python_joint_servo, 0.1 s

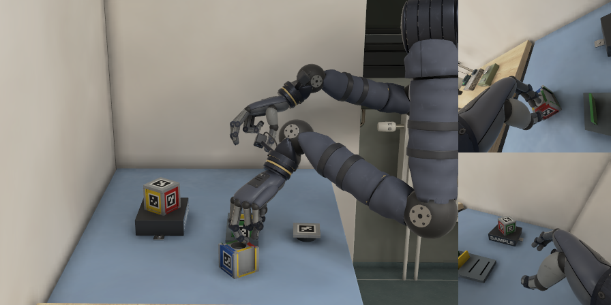R joints 15 23 -32 110 31 -53 31, 514 -33 151, 7 49 -87, 95 24 21, 63, tips 15 8 124, 23 86 125, 6 86 125, -10 40 66, -21 39 60. L joints -9 14 -14 120 -28 -97 65, 394 294 72, -1 8 -100, -56 -83 -6, 14, tips 15 -32 124, 24 -61 126, 6 -61 125, -10 -41 62, -22 -40 57. Torso joints 874. Camera -88 1504 718, 37 -86 -34, -92 -39 -1
right.servo_j([0.265, 0.409, -0.566, 1.912, 0.538, -0.923, 0.547])
right.gripper.move(0.063)
right.move_thumb(0.015, 0.008, 0.124)
right.move_index(0.023, 0.086, 0.125)
right.move_middle(0.006, 0.086, 0.125)
right.move_ring(-0.010, 0.040, 0.066)
right.move_little(-0.021, 0.039, 0.060)
left.servo_j([-0.150, 0.237, -0.242, 2.100, -0.496, -1.696, 1.142])
left.gripper.move(0.014)
left.move_thumb(0.015, -0.032, 0.124)
left.move_index(0.024, -0.061, 0.126)
left.move_middle(0.006, -0.061, 0.125)
left.move_ring(-0.010, -0.041, 0.062)
left.move_little(-0.022, -0.040, 0.057)
torso.move(0.874)

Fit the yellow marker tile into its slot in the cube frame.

right.move_thumb(0.016, 0.008, 0.125)
left.move_ring(-0.010, -0.041, 0.065)
left.move_little(-0.022, -0.040, 0.059)
